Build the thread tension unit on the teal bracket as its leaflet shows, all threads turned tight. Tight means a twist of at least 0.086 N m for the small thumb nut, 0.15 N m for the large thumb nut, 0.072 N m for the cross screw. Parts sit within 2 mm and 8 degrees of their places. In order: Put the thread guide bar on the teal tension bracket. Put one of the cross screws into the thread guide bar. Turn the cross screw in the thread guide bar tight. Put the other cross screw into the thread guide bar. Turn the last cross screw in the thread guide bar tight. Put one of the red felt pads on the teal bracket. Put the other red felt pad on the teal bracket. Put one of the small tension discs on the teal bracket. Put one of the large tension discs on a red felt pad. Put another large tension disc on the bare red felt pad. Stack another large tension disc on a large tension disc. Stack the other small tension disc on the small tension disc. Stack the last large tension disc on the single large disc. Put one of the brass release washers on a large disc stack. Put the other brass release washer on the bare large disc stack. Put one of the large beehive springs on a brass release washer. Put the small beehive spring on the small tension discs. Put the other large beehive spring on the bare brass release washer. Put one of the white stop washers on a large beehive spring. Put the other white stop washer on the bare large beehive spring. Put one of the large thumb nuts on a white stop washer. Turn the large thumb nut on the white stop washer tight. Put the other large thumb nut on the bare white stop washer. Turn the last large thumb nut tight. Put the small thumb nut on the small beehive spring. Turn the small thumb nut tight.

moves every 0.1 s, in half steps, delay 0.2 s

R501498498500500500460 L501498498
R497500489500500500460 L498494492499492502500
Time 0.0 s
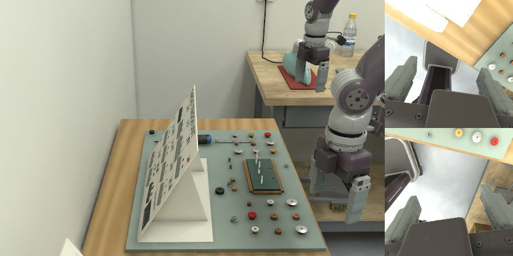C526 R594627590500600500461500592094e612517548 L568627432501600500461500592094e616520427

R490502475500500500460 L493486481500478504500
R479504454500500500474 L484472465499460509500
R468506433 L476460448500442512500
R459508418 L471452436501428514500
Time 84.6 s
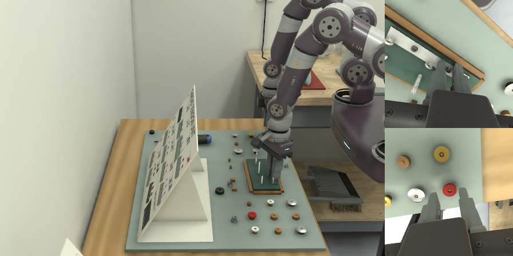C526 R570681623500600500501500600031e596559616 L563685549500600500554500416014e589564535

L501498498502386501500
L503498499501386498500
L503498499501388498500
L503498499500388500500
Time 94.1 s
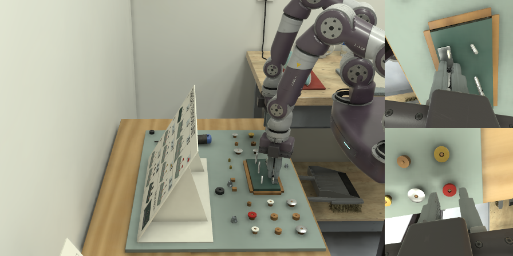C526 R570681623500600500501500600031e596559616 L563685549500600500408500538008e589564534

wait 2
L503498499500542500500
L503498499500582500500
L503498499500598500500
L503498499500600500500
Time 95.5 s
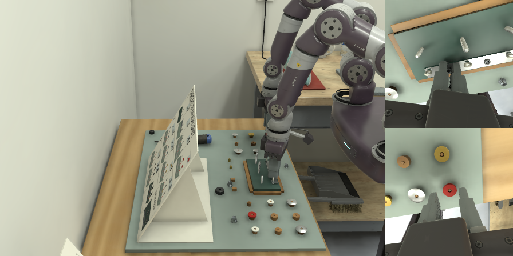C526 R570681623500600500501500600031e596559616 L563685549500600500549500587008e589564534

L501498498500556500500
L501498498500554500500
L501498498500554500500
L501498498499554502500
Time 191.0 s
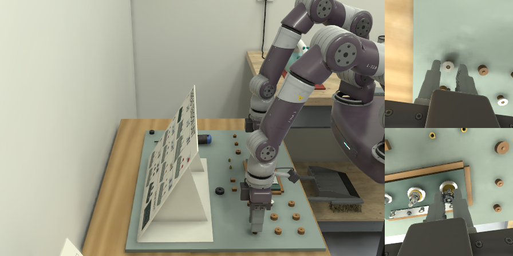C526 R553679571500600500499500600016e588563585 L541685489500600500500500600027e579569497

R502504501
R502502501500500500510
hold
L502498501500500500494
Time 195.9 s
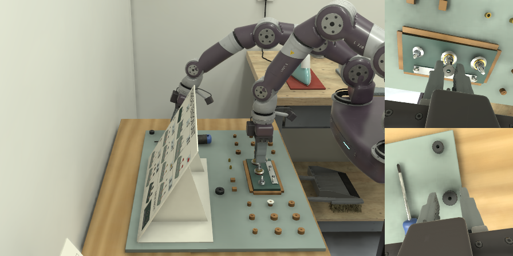C526 R484681633466594500499500600034e562592619 L553675556500600500499500600018e590562535

L501502498
hold
hold
L501502498
L501506498
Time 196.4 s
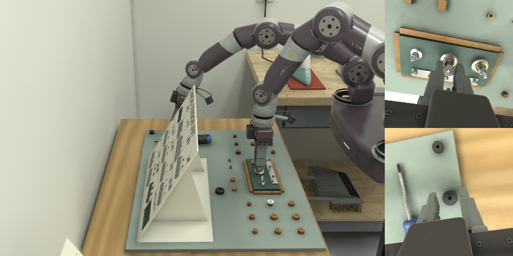C526 R484681633466594500499500600034e562592619 L553677556500600500499500600018e589563536

L501508498
L504506498
L504504498
L503502499500500500510
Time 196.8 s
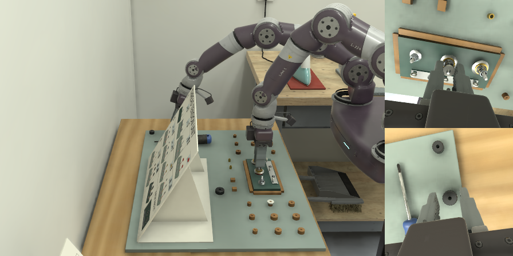C526 R484681633466594500499500600034e562592619 L553678556500600500499500600018e588564536

L501500498500500500508
hold
hold
hold
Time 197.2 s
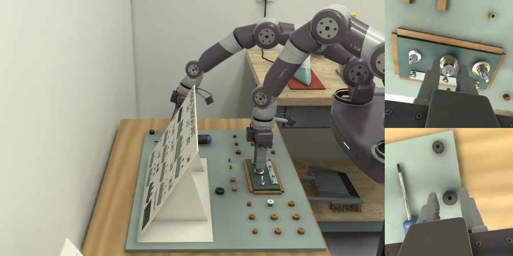C526 R484681633466594500499500600034e562592619 L553679556500600500499500600027e588565536

hold
L503492499
L502482497
L504468486
L504460470
L508480441
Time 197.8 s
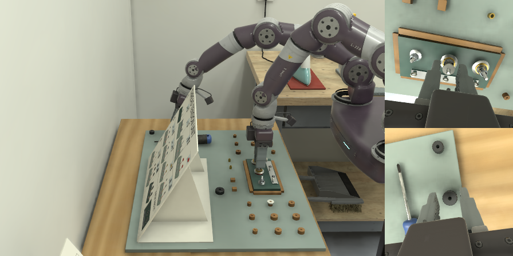C526 R484681633466594500499500600034e562592619 L553677556500600500499500600026e589564536

L511508413
L511522399500502500500
L510524396
L510524403
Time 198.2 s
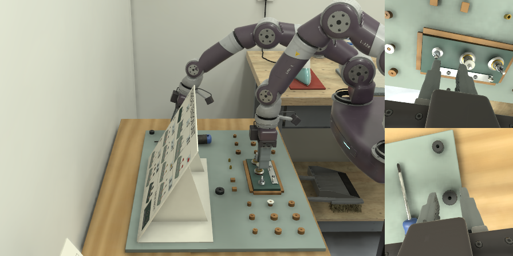C526 R484681633466594500499500600034e562592619 L554674545500600500499500600026e591559528

L511522413497500501500
L508516434
L507510458
L505504477
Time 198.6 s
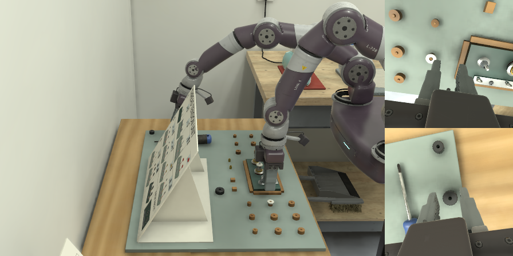C526 R484681632466594500499500600034e562592619 L556679524500600501500499600026e589560518

hold
hold
hold
L500514500
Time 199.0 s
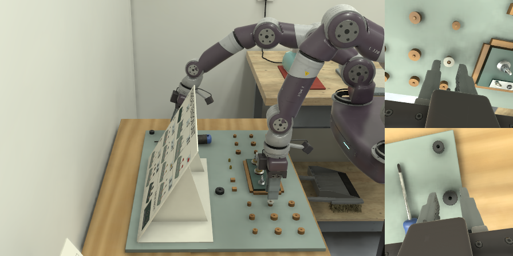C526 R484681632466594500499500600034e562592619 L556680518500600500500500600026e588561515

L500528500
L500530500
L503524499
L503512499
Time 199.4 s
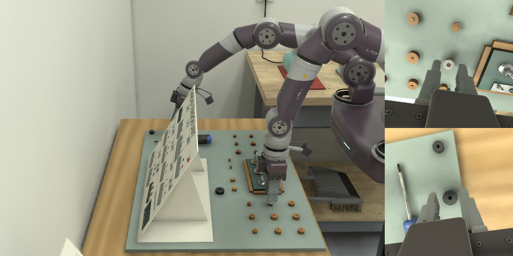C526 R484681632466594500499500600034e562592619 L556684519500600500500500600026e586563515

L503502499
hold
L501498498500500500488
hold
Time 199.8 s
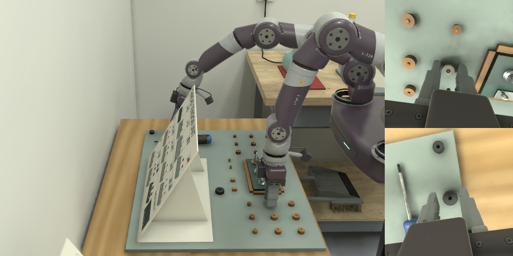C526 R484681632466594500499500600034e562592619 L556687519500600500500500600026e584565515

hold
hold
L503498499500500500493
L503498499500500500504
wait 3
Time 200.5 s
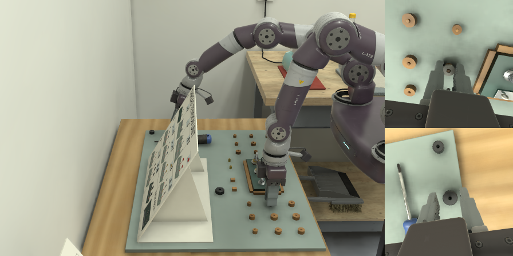C526 R484681632466594500499500600034e562592619 L556687518500600500500500600018e584565515

hold
L503494499
L502484501
L501466510
L500450526
L498456560
L496468591
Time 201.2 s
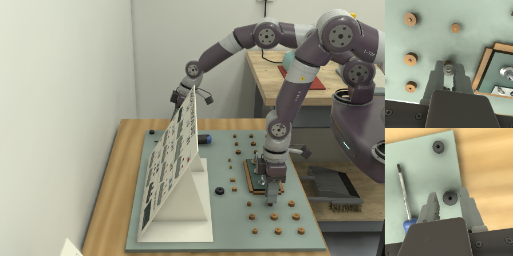C526 R484681632466594500499500600034e562592619 L556683519500600500500500600018e586563516

L493478606502500501500
L493478611
L495480612
L496480610503498499500
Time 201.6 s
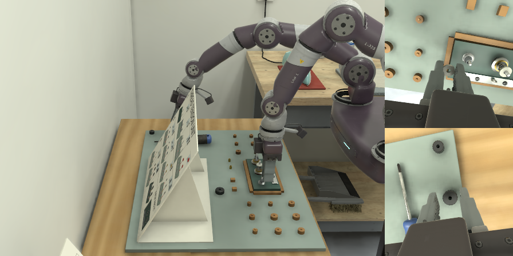C526 R484681632466594500499500600034e562592619 L555676536499600499500501600018e591559525

L495482605
L495482596
L497486573
L498492548
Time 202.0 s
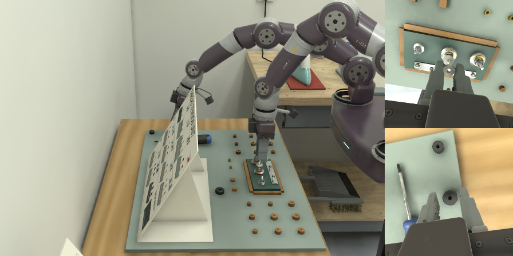C526 R484681632466594500499500600034e562592619 L554672559500600499499501600018e592561536

L500496523
hold
hold
hold
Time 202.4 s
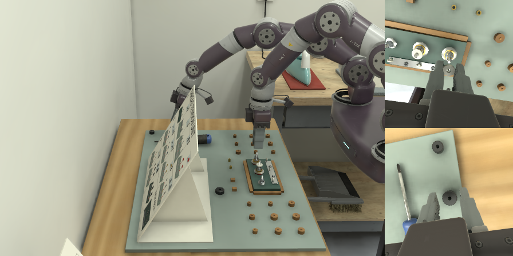C526 R484681633466594500499500600034e562592619 L553670571500600499499501600018e592563542

L502512497
L502522497
L502524497
L504520498
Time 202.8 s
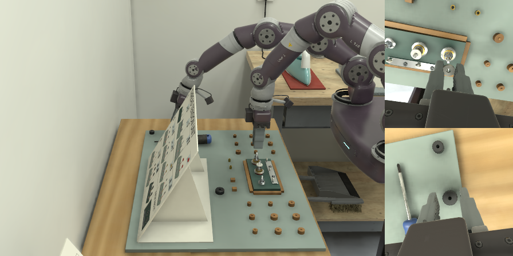C526 R484681633466594500499500600034e562592619 L553671571500600500499500600018e592563542

L503516499
L501514498
hold
hold
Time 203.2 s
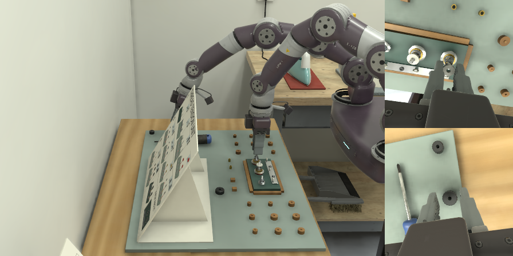C526 R484681633466594500499500600034e562592619 L553676571500600500499500600018e590566543

hold
R501512498 L503502499
R499526497 L503508499
R500530496 L501508498
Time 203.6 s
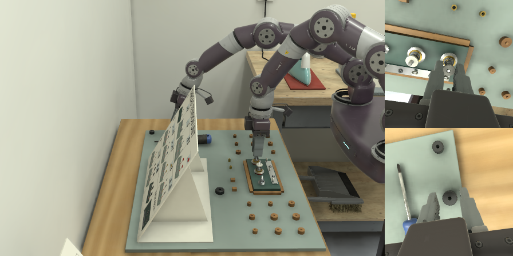C526 R484681633466594500499500600034e562592619 L553677570500600500499500600018e590566543

R502524497 L501506498
R504514498 L504504498
L504502498
hold
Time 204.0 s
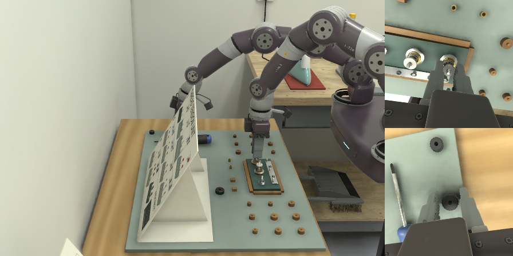C526 R484687632466594500499500600034e561596619 L553678571500600500499500600018e589567544

hold
R501496498500500500484 L501498498500500500510
L501498498500500500508
hold
hold
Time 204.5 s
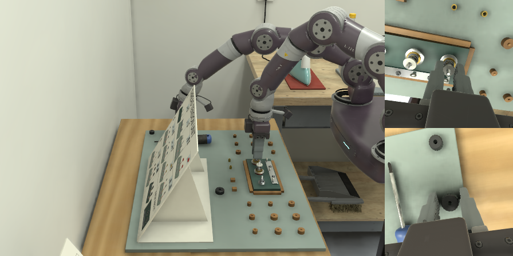C526 R484688632466594500499500600024e561596620 L553679571500600500499500600028e589568544

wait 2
R503492499502500501490 L504492498
R504484498 L502484497
R508466491500500500500 L499468490
R518454483 L496458479500500500508
